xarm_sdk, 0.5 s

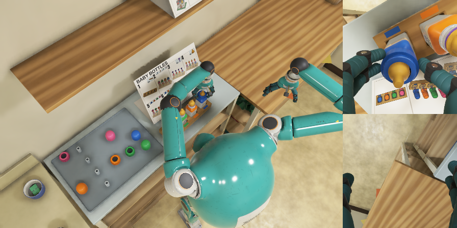R 150 -429 281, 0 0 -100, 75 66 0, 126, tips 0 -75 146, 12 74 147, -12 74 147. L 422 -173 132, -2 -1 -100, 28 96 -2, 47, tips 0 33 146, 12 -27 147, -12 -33 146. Base. Camera -221 445 1453, 41 -27 -87, -52 -85 2
right.set_servo_cartesian([150.5, -429.4, 281.4, 180.0, 0.3, 131.4])
right.set_gripper_position(850)
right.move_thumb(0.0, -74.9, 145.6)
right.move_index(11.5, 73.6, 146.7)
right.move_middle(-11.5, 73.6, 146.7)
left.set_servo_cartesian([421.8, -173.3, 132.2, -178.9, -0.9, 163.9])
left.set_gripper_position(315)
left.move_thumb(0.0, 33.5, 145.7)
left.move_index(11.5, -27.4, 146.6)
left.move_middle(-11.5, -33.3, 146.3)
base.move(0.0, 0.0, 0.0)

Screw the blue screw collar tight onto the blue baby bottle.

right.set_servo_cartesian([150.6, -429.3, 281.4, 180.0, 0.3, 131.4])
left.set_servo_cartesian([424.5, -170.3, 130.4, -178.5, 0.5, 99.7])
left.set_gripper_position(173)
left.move_thumb(0.0, 3.0, 135.3)
left.move_index(11.5, -6.3, 139.4)
left.move_middle(-11.5, -8.1, 139.4)
base.move(-0.1, 0.0, 0.0)
